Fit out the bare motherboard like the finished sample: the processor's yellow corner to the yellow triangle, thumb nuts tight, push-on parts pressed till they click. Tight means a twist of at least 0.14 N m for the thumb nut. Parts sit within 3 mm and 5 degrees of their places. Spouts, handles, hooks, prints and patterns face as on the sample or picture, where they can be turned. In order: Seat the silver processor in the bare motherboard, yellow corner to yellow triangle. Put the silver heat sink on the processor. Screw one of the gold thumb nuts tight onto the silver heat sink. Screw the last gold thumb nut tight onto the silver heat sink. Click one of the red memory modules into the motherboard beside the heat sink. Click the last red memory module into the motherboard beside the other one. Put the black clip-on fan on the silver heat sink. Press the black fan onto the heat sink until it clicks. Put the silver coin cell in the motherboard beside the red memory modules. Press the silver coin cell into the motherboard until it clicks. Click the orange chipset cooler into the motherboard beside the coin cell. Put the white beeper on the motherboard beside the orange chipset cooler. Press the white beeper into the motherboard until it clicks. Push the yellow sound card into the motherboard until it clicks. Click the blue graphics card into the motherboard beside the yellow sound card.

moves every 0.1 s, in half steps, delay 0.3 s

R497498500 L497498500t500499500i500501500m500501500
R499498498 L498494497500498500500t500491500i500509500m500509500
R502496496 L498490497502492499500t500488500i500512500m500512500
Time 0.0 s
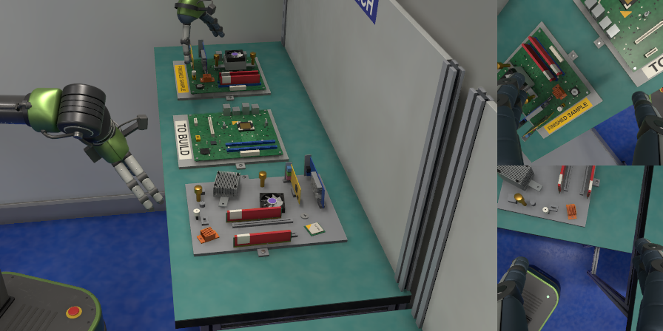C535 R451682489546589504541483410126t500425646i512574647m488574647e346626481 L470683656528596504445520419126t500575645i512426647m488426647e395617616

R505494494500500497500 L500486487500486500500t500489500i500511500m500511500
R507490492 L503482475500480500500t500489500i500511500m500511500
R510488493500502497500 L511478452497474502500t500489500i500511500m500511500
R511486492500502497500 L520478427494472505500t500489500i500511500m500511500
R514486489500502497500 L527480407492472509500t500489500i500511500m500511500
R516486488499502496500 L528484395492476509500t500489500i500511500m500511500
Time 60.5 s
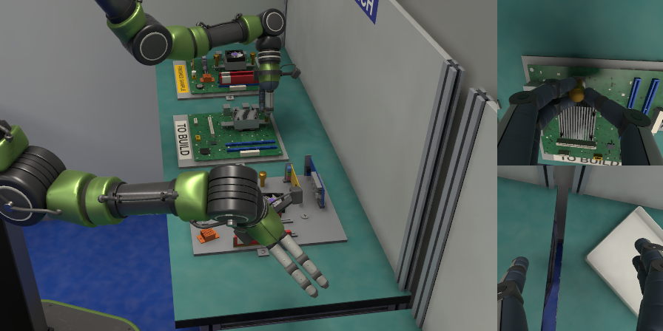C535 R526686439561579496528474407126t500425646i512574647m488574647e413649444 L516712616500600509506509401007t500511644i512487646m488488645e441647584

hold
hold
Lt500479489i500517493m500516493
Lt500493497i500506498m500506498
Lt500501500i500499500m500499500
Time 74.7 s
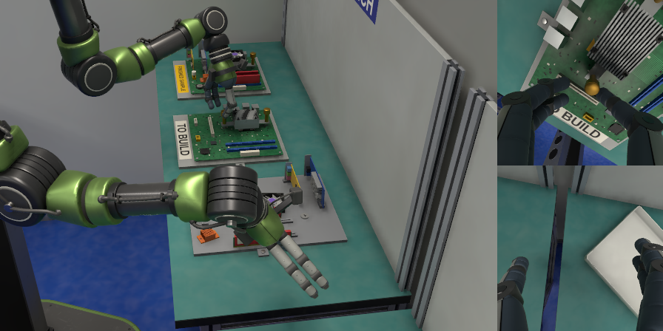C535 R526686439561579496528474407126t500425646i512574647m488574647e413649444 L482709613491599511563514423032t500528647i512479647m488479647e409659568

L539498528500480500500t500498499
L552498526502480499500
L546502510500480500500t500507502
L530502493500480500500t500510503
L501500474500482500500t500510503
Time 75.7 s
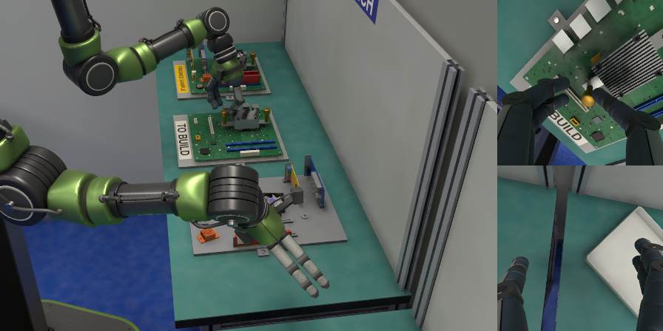C535 R526686439561579496528474407126t500425646i512574647m488574647e413649444 L486710615489599509581514443029t500525646i512479647m488479647e410659568

L486500518500480500500t500491499
L510500533500482500500t500495499
L528498539500480500500
L540498542502480499500t500502500
L541502527500480500500t500508502
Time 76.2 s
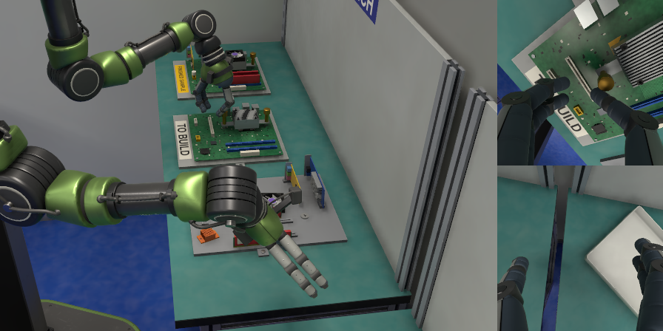C535 R525686439561579497528474407126t500425646i512574647m488574647e413649444 L479710612488599506588514454024t500520646i512479647m488479647e403660563

L531502504500480500500t500511503
L511500479500480500500t500511503
L491498459502480499500
L471496449502480499500t500501500
L462498451500482500500t500498500
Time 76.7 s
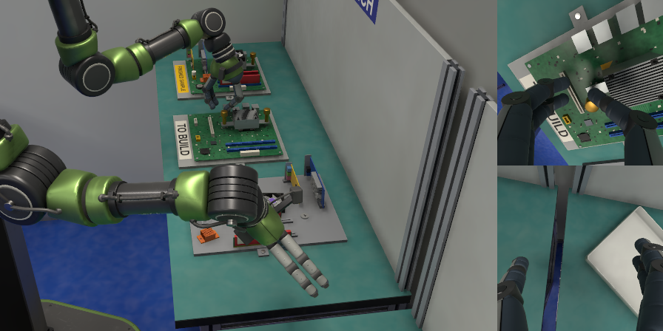C535 R526686440561579496528474408126t500425646i512574647m488574647e413649444 L485710617487599504593514466024t500520645i512479647m488479647e409659567

L461500462500482500500t500494499
L466500485500482500500t500491498
L480500513500480500500t500491498
L497498535500480500500
L514498547500480500500
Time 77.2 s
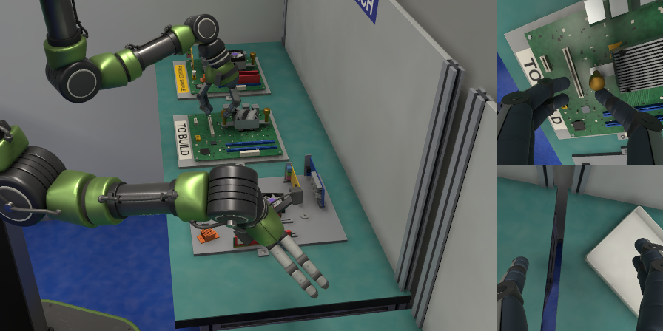C535 R526686439561579496528474407126t500425646i512574647m488574647e413649444 L481710609487599503597514479030t500526646i512479647m488479647e402660561

L527498552502480499500t500502501
L534500537500480500500t500507502
L533502513500480500500t500510503
L521500481500480500500t500511503
L504498456502480499500t500508502
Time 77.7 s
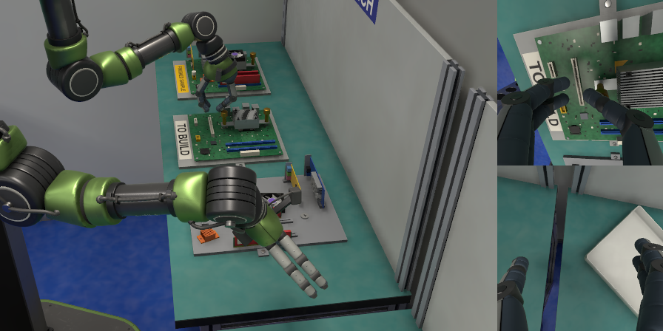C535 R525686439561579497528475407126t500425646i512574647m488574647e413649443 L480709614486599501599514491016t500512643i512479647m488479647e403660562

L486496443502482499500t500502501
L473496442500482500500t500499500
L467498457500482500500t500495499
L465500481498480501500t500492498
L474498512500480500500t500492498
